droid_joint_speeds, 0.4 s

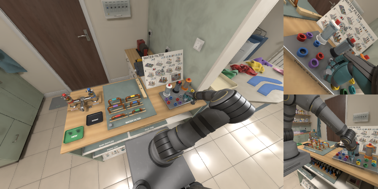R joints 91 40 30 102 32 31 -97, 333 -368 898, 1 -2 -100, 100 0 1, 12, tips 12 27 103, 20 51 104, 4 51 104. Torso joints 580. Base. Head -19 51. Camera 9 135 1546, 60 -20 -78, -32 -95 0

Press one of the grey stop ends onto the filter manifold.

[0.00, -0.06, 0.00, 0.01, 0.00, 0.03, 0.03, 0.99, -0.013, -0.063, 0.043, 0.007, 0.044, 0.025, -0.002, 0.027, 0.016, -0.001, 0.000, 0.000, 0.000, 0.00, 0.00]
